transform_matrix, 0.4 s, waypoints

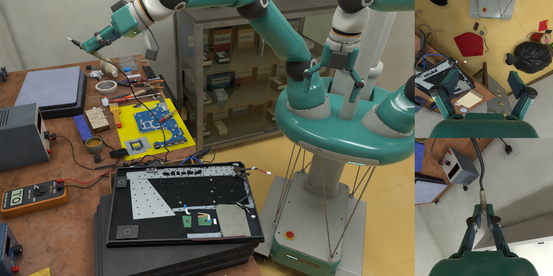R 605 -629 1169, 46 -74 -49, 86 24 44, 10. L 432 -76 1075, 0 0 -100, 0 100 0, 96. Camera 1176 -70 1465, -73 -32 -61, -41 91 1
right matrix: 0.212 0.863 0.458 0.605 0.626 0.240 -0.742 -0.629 -0.751 0.444 -0.489 1.169; gripper: 0.010
left matrix: -1.000 0.000 0.000 0.432 0.000 1.000 -0.003 -0.076 0.000 -0.003 -1.000 1.075; gripper: 0.096

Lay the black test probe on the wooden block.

right matrix: 0.158 0.933 0.325 0.612 0.711 0.120 -0.692 -0.661 -0.685 0.340 -0.644 1.018; gripper: 0.000
left matrix: -1.000 0.000 0.000 0.432 0.000 1.000 -0.002 -0.077 0.000 -0.002 -1.000 1.075
